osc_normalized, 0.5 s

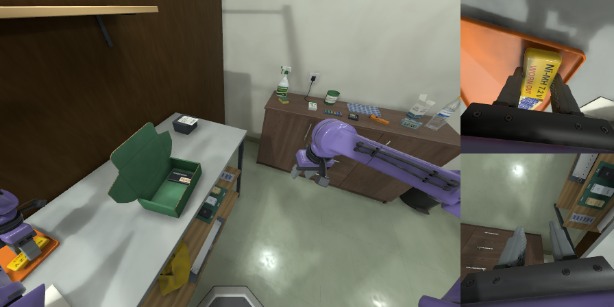R 480 -253 182, 21 0 -98, 0 100 0, 39. L 273 676 28, -30 8 -95, -24 -97 0, 45. Base. Head 0 44. Camera 133 1 620, 72 0 -69, 0 -100 0

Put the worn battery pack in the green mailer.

[0.000, 0.000, 0.000, 0.000, 0.000, 0.000, 0.17, 0.053, -0.291, 0.569, 0.004, 0.003, -0.108, 0.28, 0.000, 0.000, 0.000, 0.000, 0.000]
